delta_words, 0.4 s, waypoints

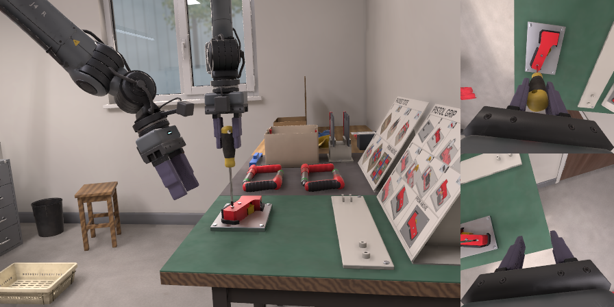R -102 193 749, 40 91 -12, -28 0 -96, 52. L -12 140 950, 0 100 0, 96 0 -27, 33. Base. Camera 350, -1 17 99, 100 6 0

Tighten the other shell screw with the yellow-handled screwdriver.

R right 0 tipaway 0 L cw 48 close 33 B500500500
